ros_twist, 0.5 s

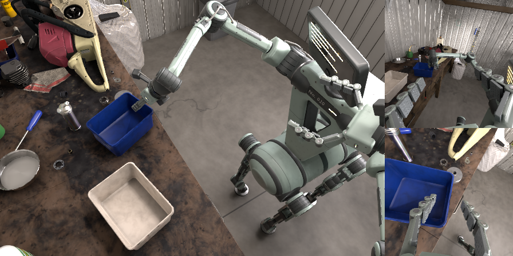R 645 -351 109, 20 -54 -82, -94 -35 0, 66. L 395 78 402, 26 -95 -18, -87 -31 39, 116. Camera 825 297 880, -29 -49 -82, -86 51 1

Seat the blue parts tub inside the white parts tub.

right_twist: {linear: {x: 0.001, y: -0.001, z: -0.002}, angular: {x: 0.01, y: 0.00, z: 0.00}}
right_gripper: {position: 0.001}
left_twist: {linear: {x: 0.000, y: 0.000, z: 0.000}, angular: {x: 0.00, y: 0.00, z: 0.00}}
left_gripper: {position: 0.116}
